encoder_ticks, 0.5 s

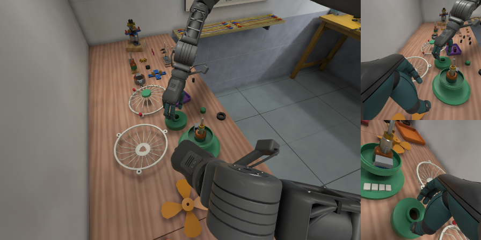R joints 27 51 -67 106 32 -38 23, 433 -148 63, -1 0 -100, 77 64 0, 50, tips 15 15 124, 24 80 126, 6 80 126, -10 40 66. L joints 24 37 -34 96 80 -72 -24, 465 133 183, -34 -21 -91, -53 85 0, 27, tips 14 -18 124, 15 -76 125, 6 -43 74, -10 -40 66. Torso joints 484. Base. Camera 568 296 560, -21 -61 -76, -94 34 -1
2351,2626,1284,3258,2407,1612,2309,50,15,15,124,24,80,126,6,80,126,-10,40,66,2324,2471,1660,3135,2961,1228,1777,27,14,-18,124,15,-76,125,6,-43,74,-10,-40,66,484,0,0,2048

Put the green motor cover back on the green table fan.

2339,2601,1278,3212,2391,1641,2303,50,15,14,124,24,79,125,6,80,126,-10,40,67,2324,2471,1659,3135,2960,1228,1778,26,15,-18,124,15,-75,125,6,-44,73,-10,-41,66,484,0,0,2048
